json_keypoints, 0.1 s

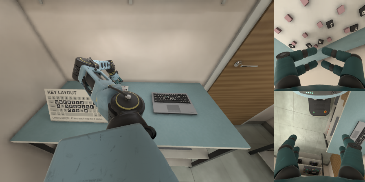R 284 -5 1236, 0 0 -100, 0 100 0, 112, tips 19 -66 131, 19 66 131, -19 66 131, -19 -66 131. L 44 789 844, 21 17 -96, -67 74 -1, 8, tips 19 12 109, 19 -12 109, -19 -12 109, -19 12 109. Base. Head 77 42. Camera 69 85 1374, 16 72 -68, 98 -22 0
{"right": {"points": [284.6, -4.9, 1355.9, 284.5, -70.9, 1236.0, 284.4, 60.8, 1235.8], "thumb": [18.6, -65.8, 131.2], "index": [18.6, 65.7, 131.2], "middle": [-18.6, 65.7, 131.2], "ring": [-18.6, -65.7, 131.2]}, "left": {"points": [18.7, 767.8, 959.9, 34.3, 799.2, 844.2, 53.2, 778.1, 844.5], "thumb": [18.6, 12.4, 109.4], "index": [18.6, -12.1, 108.9], "middle": [-18.6, -11.7, 109.0], "ring": [-18.6, 11.8, 108.8]}, "base": [0.0, 0.0, 0.000], "head": [1.350, 0.740]}

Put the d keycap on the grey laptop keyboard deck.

{"right": {"points": [285.2, -6.0, 1355.7, 285.0, -71.9, 1235.8, 284.9, 59.8, 1235.7]}, "left": {"points": [25.5, 778.2, 949.6, 43.7, 809.1, 834.2, 61.0, 785.5, 834.3], "thumb": [18.5, 12.4, 109.7], "index": [18.6, -12.5, 109.4], "middle": [-18.6, -12.2, 109.4], "ring": [-18.6, 12.2, 109.3]}, "base": [0.0, 0.1, 0.000], "head": [1.348, 0.740]}
